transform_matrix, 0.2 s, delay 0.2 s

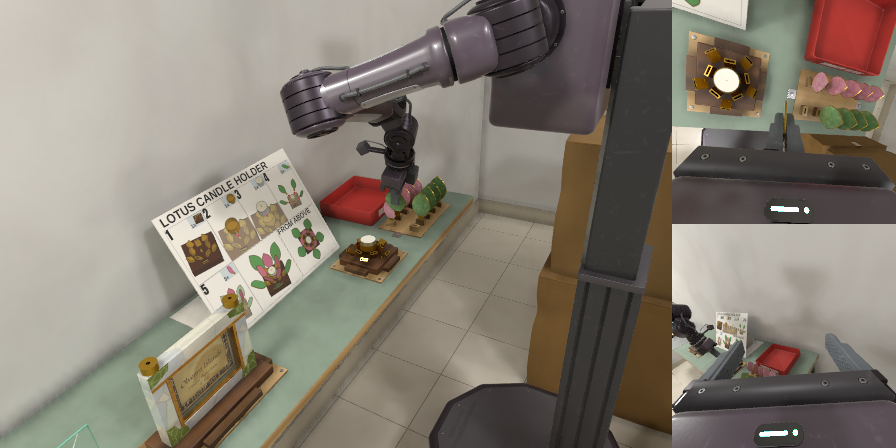R 311 -529 397, 81 58 -12, 56 -82 -13, 110. L 382 -19 148, 23 -27 -94, 9 -95 29, 2. Base. Camera -143 982 713, 51 -71 -48, -84 -54 -9
right matrix: 0.172 0.562 0.809 0.311 -0.040 -0.817 0.575 -0.529 0.984 -0.132 -0.118 0.397; gripper: 0.110
left matrix: 0.970 0.093 0.225 0.382 0.153 -0.952 -0.266 -0.019 0.190 0.292 -0.937 0.148; gripper: 0.002
base: 0.000 0.000 0.000

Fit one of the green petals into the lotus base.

right matrix: 0.171 0.561 0.810 0.311 -0.041 -0.817 0.575 -0.530 0.984 -0.131 -0.117 0.397
left matrix: 0.939 0.159 0.305 0.385 0.299 -0.816 -0.495 0.078 0.171 0.556 -0.813 0.139; gripper: 0.000
